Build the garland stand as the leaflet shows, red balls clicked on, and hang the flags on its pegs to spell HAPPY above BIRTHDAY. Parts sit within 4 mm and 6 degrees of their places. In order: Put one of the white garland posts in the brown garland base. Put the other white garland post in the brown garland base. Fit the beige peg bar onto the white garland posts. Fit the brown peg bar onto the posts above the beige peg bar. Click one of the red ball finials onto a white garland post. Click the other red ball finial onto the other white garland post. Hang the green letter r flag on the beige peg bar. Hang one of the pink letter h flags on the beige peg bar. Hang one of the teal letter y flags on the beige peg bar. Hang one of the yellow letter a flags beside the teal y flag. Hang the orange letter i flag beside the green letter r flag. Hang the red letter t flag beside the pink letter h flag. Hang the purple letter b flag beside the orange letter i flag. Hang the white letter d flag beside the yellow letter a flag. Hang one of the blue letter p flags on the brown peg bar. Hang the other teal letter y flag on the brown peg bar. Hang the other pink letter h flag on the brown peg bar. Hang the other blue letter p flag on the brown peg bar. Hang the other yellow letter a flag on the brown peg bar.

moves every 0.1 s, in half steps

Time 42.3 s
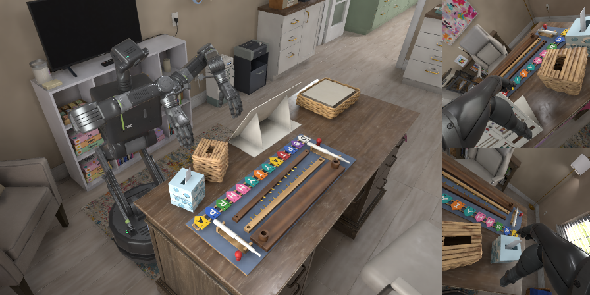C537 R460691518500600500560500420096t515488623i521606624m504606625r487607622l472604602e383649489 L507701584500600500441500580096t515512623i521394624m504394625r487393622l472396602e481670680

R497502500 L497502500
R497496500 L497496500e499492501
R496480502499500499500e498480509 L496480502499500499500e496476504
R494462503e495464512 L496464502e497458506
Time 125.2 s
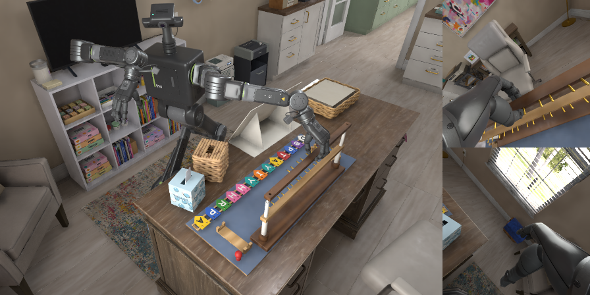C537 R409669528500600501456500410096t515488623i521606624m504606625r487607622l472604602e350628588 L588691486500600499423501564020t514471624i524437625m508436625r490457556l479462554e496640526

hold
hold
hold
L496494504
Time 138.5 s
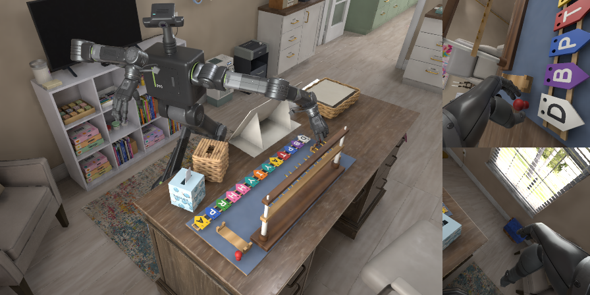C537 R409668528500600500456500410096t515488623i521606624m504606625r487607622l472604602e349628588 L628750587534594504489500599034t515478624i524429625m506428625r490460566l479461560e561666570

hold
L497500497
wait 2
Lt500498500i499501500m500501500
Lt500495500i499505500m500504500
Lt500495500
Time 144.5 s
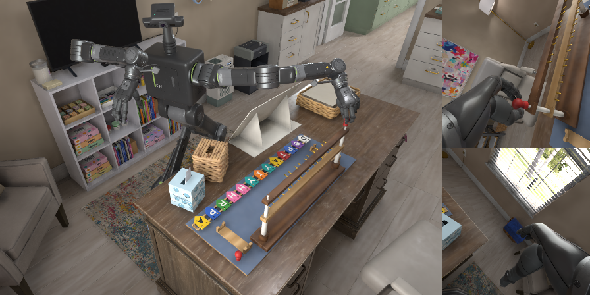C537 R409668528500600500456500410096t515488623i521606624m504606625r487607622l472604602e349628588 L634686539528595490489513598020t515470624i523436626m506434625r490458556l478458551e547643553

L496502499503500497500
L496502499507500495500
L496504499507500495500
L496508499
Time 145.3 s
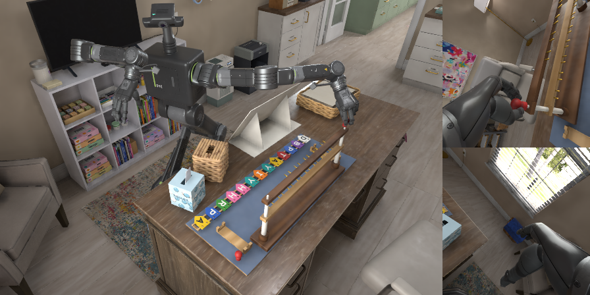C537 R409668528500600500456500410096t515488623i521606624m504606625r487607622l472604602e349628588 L634688539531595494489510599017t515468624i523439625m506434625r490458556l478458551e545643551

L499510501t500489497m501508497r500499500
Lt500493498i500504499
Lt499494498
hold
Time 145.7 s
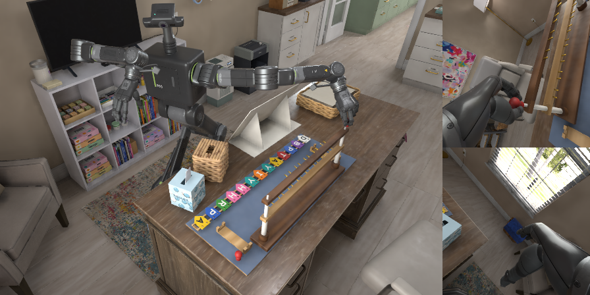C537 R409668528500600500456500410096t515488623i521606624m504606625r487607622l472604602e349628588 L634689539531595494489509599012t515466624i523441624m507437624r490457556l478458551e545643551

Lt500492498m499506498
hold
hold
L497500500500500506500
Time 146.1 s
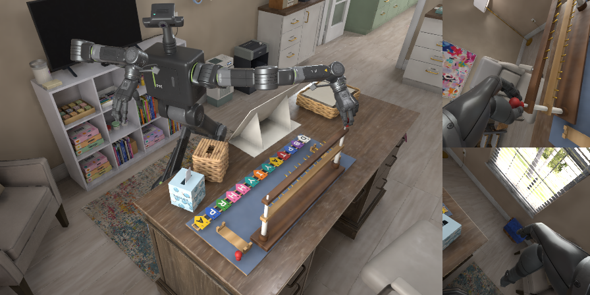C537 R409668528500600500456500410096t515488623i521606624m504606625r487607622l472604602e349628588 L634689539531595494489509599012t515466624i523441624m506437624r490457556l478458551e545643551

L499500501500500511500t500494498
L501498501499500518500
L501498501500500524500
L500498503500500524500i499501500
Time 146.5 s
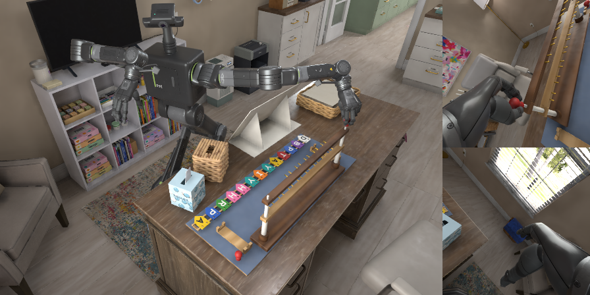C537 R409668528500600500456500410096t515488623i521606624m504606625r487607622l472604602e349628588 L634688539516599494488508599012t515467624i523442624m506438624r490457556l478458551e550646556

L499500501499502521500
L497500500499502516500
L494502500499500510500
L494502500499500504500
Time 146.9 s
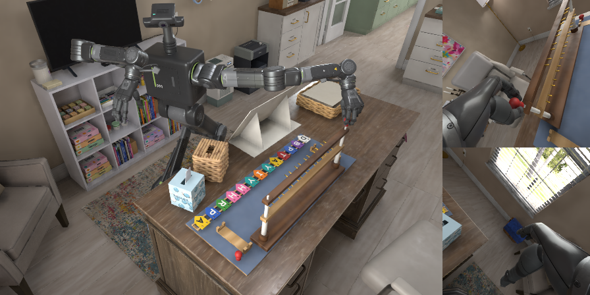C537 R409668528500600500456500410096t515488623i521606624m504606625r487607622l472604602e349628588 L635688539506600494488506599012t515467624i523441625m506437624r490457556l478458551e556650563

hold
hold
hold
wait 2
L490502499
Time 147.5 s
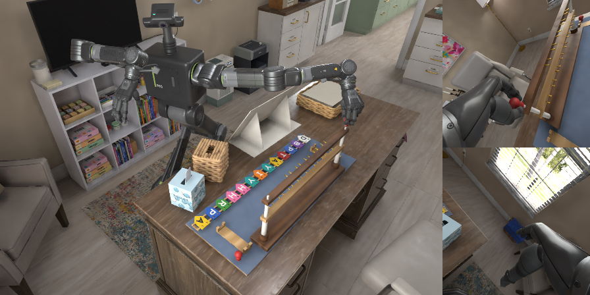C537 R409668528500600500456500410096t515488623i521606624m504606625r487607622l472604602e349628588 L635688539506600494488507599012t515467624i523441625m506437624r490457556l478458551e556650564

hold
hold
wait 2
L494502497
L494502495
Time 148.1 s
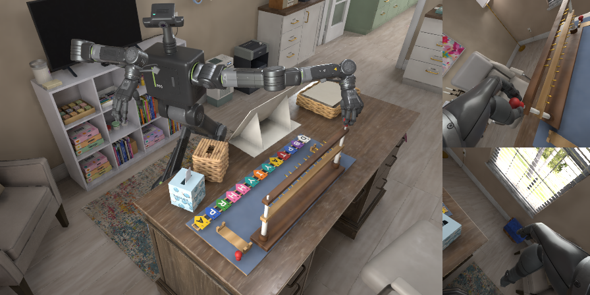C537 R409668528500600500456500410096t515488623i521606624m504606625r487607622l472604602e349628588 L634689539506600494488507599012t515467624i523441625m506437624r490457556l478458551e556650563

L494502495
L494504497
L494506500
L494506500
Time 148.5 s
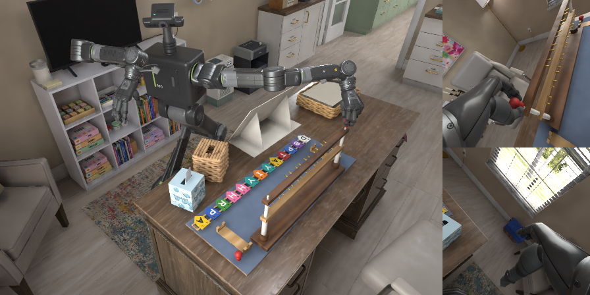C537 R409668528500600500456500410096t515488623i521606624m504606625r487607622l472604602e349628588 L634689538506600494488507599012t515467624i523441625m506437624r490457556l478458551e556650563

L494508500
L494508500
L494510500
L494510500
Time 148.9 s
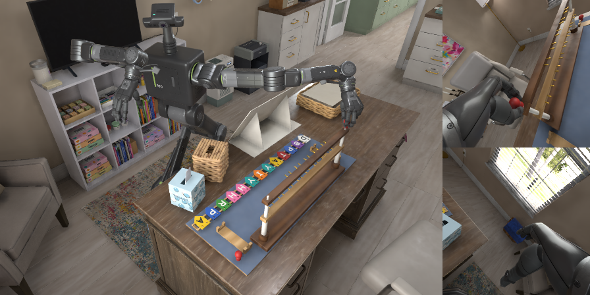C537 R409668528500600500456500410096t515488623i521606624m504606625r487607622l472604602e349628588 L634690538506600494488507599012t515467624i523441625m506438624r490457556l478458551e556650563

L494510500
L494508500
hold
L494504500
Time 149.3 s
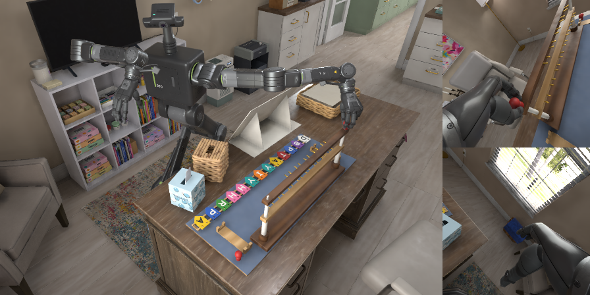C537 R409668528500600500456500410096t515488623i521606624m504606625r487607622l472604602e349628588 L634692538506600494488507599012t515467624i523441625m506438624r490457556l478458551e556651562

hold
hold
hold
Lt500488496i500504498m500507497
Lt500484495i500506498m500509496
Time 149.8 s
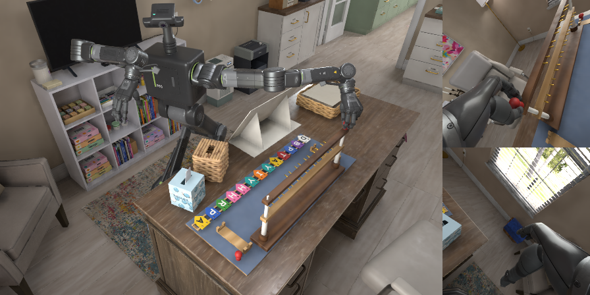C537 R409668528500600500456500410096t515488623i521606624m504606625r487607622l472604602e349628588 L634692538506600494488507599012t515466624i523442624m506438624r490457556l478458551e556651562

L493502499
L493504499m500510496
L494506500
L494508500
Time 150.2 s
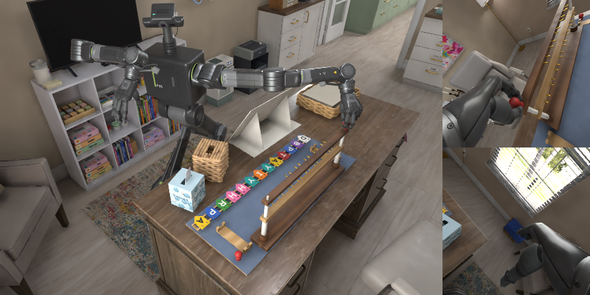C537 R409668528500600500456500410096t515488623i521606624m504606625r487607622l472604602e349628588 L634692538506600494488507599011t514465623i524443624m507438624r490457556l478458551e556651562

L494512500t501483494i498506498
L497514500t501481493i498507497m499512495
L497514500t502478492i498508497m499513495
L497516500t502477491m499514494
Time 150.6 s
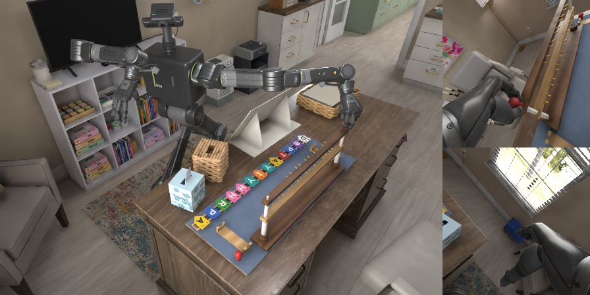C537 R409668528500600500456500410096t515488623i521606624m504606625r487607622l472604602e349628588 L634693538506600494488507599009t514465623i523443624m506438624r490457556l478458551e556651562

L499518501
L499520501
L499522501
L499522501
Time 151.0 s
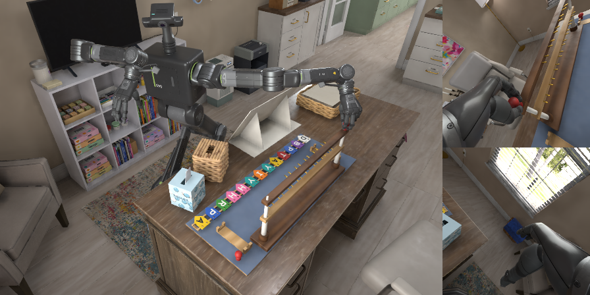C537 R409668528500600500456500410096t515488623i521606624m504606625r487607622l472604602e350628588 L634693538506600493488507599009t514464623i523444624m506437624r490457556l478458551e555651562

L500522503
hold
Lt504476490i499508497m499512496
hold
hold
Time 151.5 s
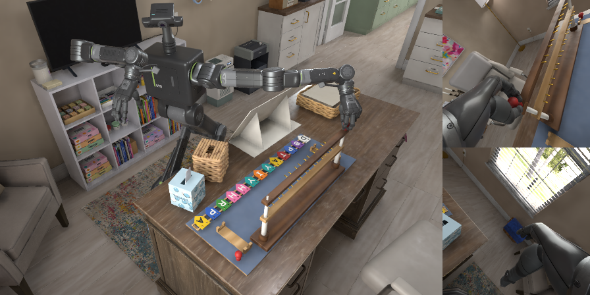C537 R409668528500600500456500410096t515488623i521606624m504606625r487607622l472604602e350628588 L634694538507600493489507599008t515464623i523445623m505437624r490457556l478458551e556651562

hold
Lt502478491m500517493
Lt498486494i499504499m500517493
Lt498488495i499504499m500514494
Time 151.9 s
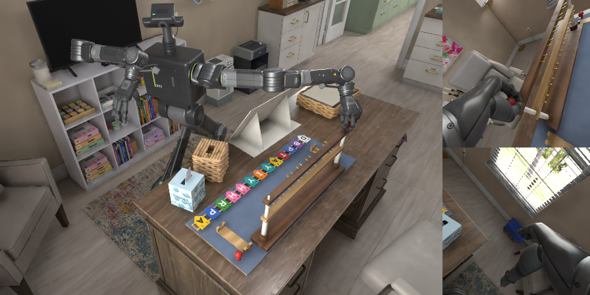C537 R409668528500600500456500410096t515488623i521606624m504606625r487607622l472604602e350628588 L634695538506600494488507599000t518457621i522448622m505437625r490457556l478458551e556651562

L496500502t499495498i500502499m500506498
L497490503t502501500i500500499m500494501
L497486500t502502500i500500499
L496484502t501503500i500499499m500494501
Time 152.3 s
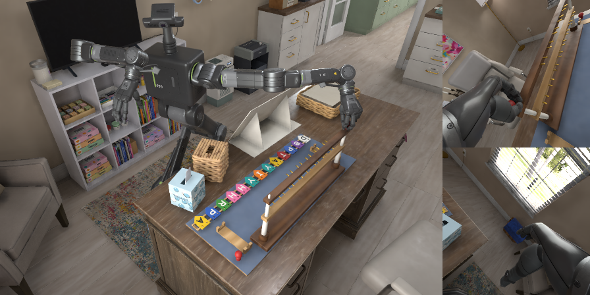C537 R409668528500600501456500410096t515488623i521606624m504606625r487607622l472604602e349628588 L634694538506600494488507599002t518458621i523447622m505437624r490457556l478458551e556651562

L493490502t499508501i500493501m500493501r500501502l500501501
L493496502t498516502i501486502m500489501r500500504l500500503
L494490500t496520503i501485503r500501503l500501504
L496478499t497513502i501489502m501496500r500503504e505504507
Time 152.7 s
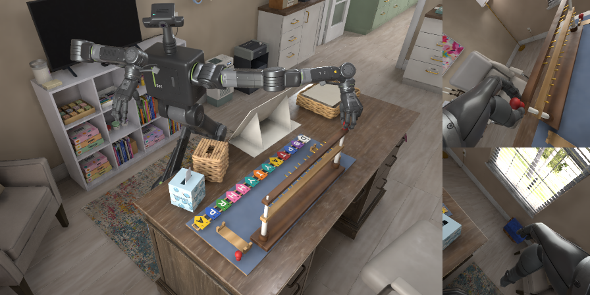C537 R409668528500600500456500410096t515488623i521606624m504606625r487607622l472604602e349628588 L634691538506600494488507599029t517474624i524434624m506426625r490458559l478459554e556650562

L494462497i500494501m501501500r500503504l501502505
L492452500l501502503
L480450492500498500500r500500502l501501503
L464456480500496500500i500499500r500500502
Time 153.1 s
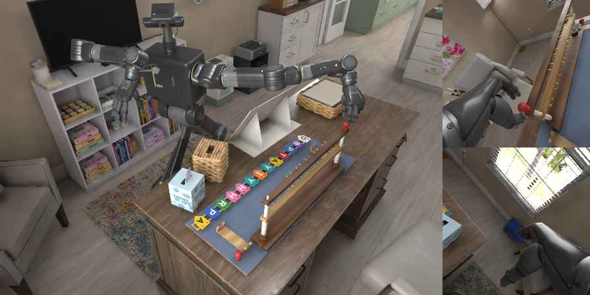C537 R409668528500600500456500410096t515488623i521606624m504606625r487607622l472604602e349628588 L633682538506600494488507599037t515480624i524428625m506427625r490461563l478461558e555648563

L449470461501494501500
L435488443501492501500r500499502l500500501
L427500432501490501500
L419502423501488501500
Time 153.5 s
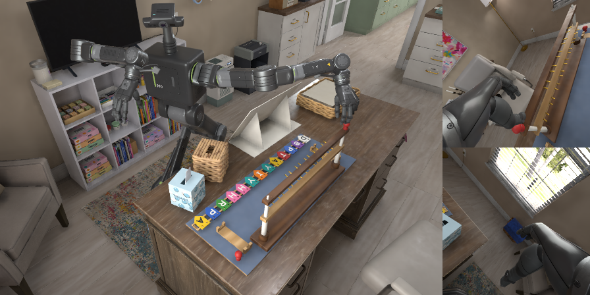C537 R409668528500600500456500410096t515488623i521606624m504606625r487607622l472604602e349628588 L623678529505600494483506598037t515480624i524427625m506427625r490460566l478461559e542643548

L413502414503488503500e412492427
L409500410503488503500e407498433
L412500413503488503500e410502444
L410500412501488501500e409502451
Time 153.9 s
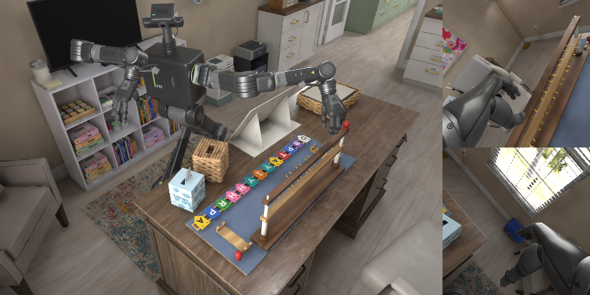C537 R409668528500600501456500410096t515488623i521606624m504606625r487607622l472604602e349628588 L603678509504600497473504596037t515480624i524427625m506427625r490460566l478461560e522642533

L412500413501488501500e412506460
L412500413500488503500e415508468
L410500412502488504500e418514474
L410500414503488503500
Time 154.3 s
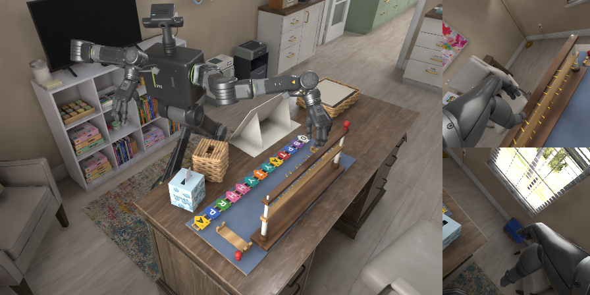C537 R409669528500600501456500410096t515488623i521606624m504606625r487607622l472604602e349628588 L587678492503600498465503594037t515480624i524427625m506427625r490460566l478461560e503645525

L412500416501488501500
L412500413500486503500
L413500414500486503500
L417500418501488501500
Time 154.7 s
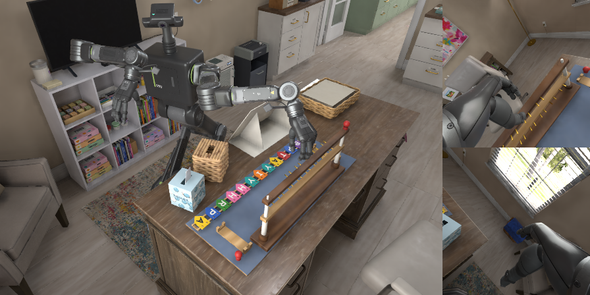C537 R409669528500600501456500410096t515488623i521606624m504606625r487607622l472604602e349628588 L568678473501600499456501590037t515479624i524427625m506427625r490460566l478461560e487648523

L423500427500490500500
L437500442500492500500
L451498455499494501500
L463498466500494503500
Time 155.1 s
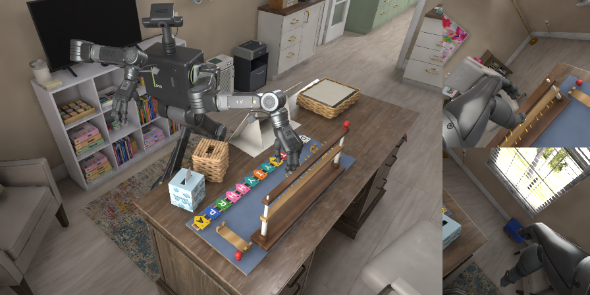C537 R409669528500600501456500410096t515488623i521606624m504606625r487607622l472604602e350628588 L552678458500600500450500586037t515479624i524427625m506427625r490460566l478461560e481651522

L472500474
L484500488500498500500
hold
L499500504
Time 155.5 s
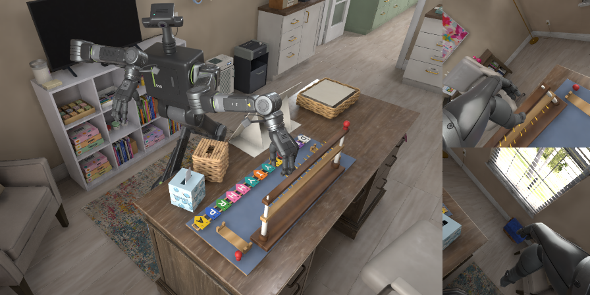C537 R409669528500600501456500410096t515488623i521606624m504606625r487607622l472604602e350628588 L548678454500600501448499585037t515479624i524427625m506427625r490460566l478461560e480651522

hold
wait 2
L502500504
L503498506
hold
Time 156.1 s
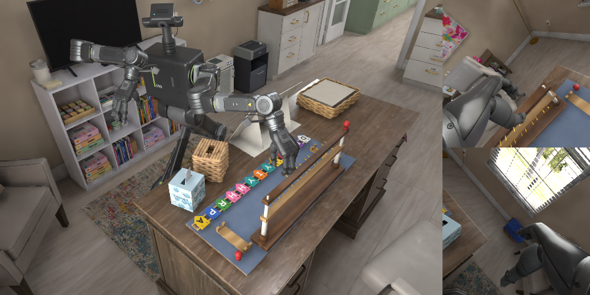C537 R409669528500600501456500410096t515488623i521606624m504606625r487607622l472604602e350628588 L549678454500600501448499585037t515479624i524427625m506427625r490460566l478461560e480651522

hold
L499500504
hold
B501500500
B508497500
B520493500
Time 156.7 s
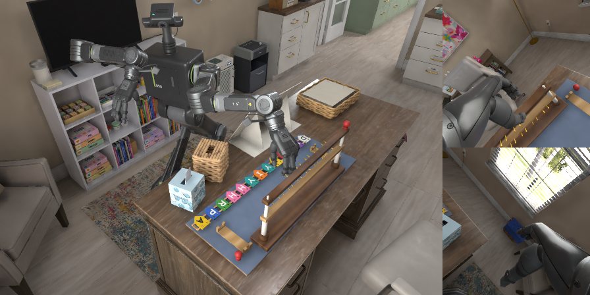C537 R408668527499600500456500410096t515488623i521606624m504606625r487607622l472604602e349628587 L549678454499600500448499585037t515479624i524427625m506427625r490460566l478461560e479651522

B532490500
B541487500
B549484500
B554482500
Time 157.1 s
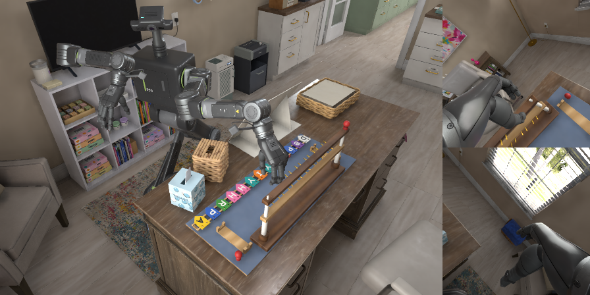C537 R396668514500600500456500410096t515488623i521606624m504606625r487607622l472604602e336628575 L536678441500600500448499586037t515479624i524427625m506427625r490460566l478461560e467651509

B554482500
B552483500
B548485500
B540487500
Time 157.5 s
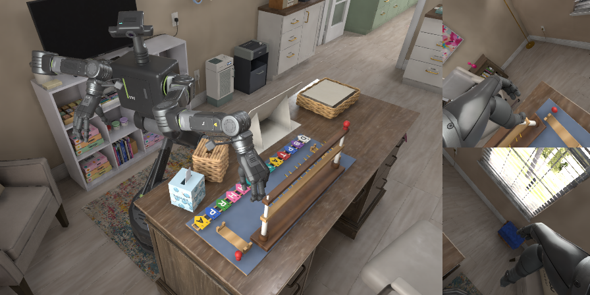C537 R379669497500600501456501410096t515488623i521606624m504606625r487607622l472604602e321628558 L519678424500600501448499585037t515479624i524427625m506427625r490460566l478461560e451651492

B530490500
B518494500
hold
hold
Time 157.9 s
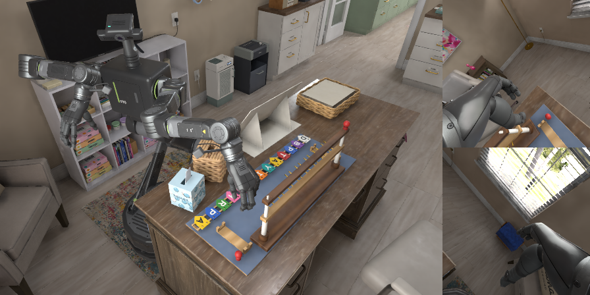C537 R373669490500600501456501410096t515488623i521606624m504606625r487607622l472604602e314628551 L513678417500600501448499585037t515479624i524427625m506427625r490460566l478461560e445651485

hold
hold
hold
hold
